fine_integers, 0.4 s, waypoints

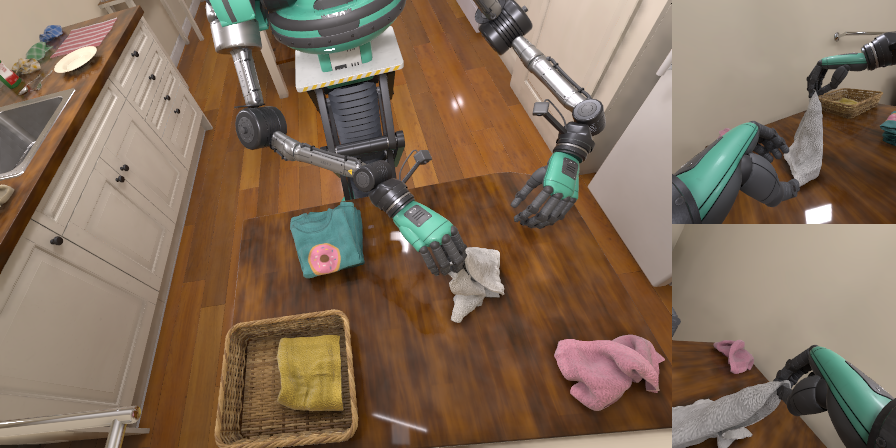R 577 138 966, 43 32 -84, 73 43 53, 0, tips 14 47 121, 25 54 125, 4 57 125, -13 49 122, -28 51 109. L 457 314 910, 14 -60 -79, -92 21 -32, 40, tips 15 -19 125, 21 -74 125, 4 -74 125, -13 -75 122, -28 -76 109. Base. Camera 853 16 1556, -56 -13 -82, 7 98 -20
57742,13843,96559,13737,24602,7517,0,1412,4651,12145,2476,5387,12529,446,5665,12544,-1258,4940,12194,-2754,5127,10945,45711,31388,91005,16081,-22414,8676,3970,1514,-1943,12457,2102,-7442,12509,365,-7384,12529,-1300,-7491,12189,-2789,-7619,10949,0,0,0

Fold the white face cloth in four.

56421,14092,100731,13926,24668,5796,0,1991,7322,10571,1948,3550,11641,491,4472,11960,-1258,5008,12193,-2746,5124,10946,45304,31732,91424,16917,-20590,9590,3982,1524,-1918,12458,2100,-7448,12506,369,-7350,12525,-1298,-7498,12186,-2787,-7574,10948,2,-2,0
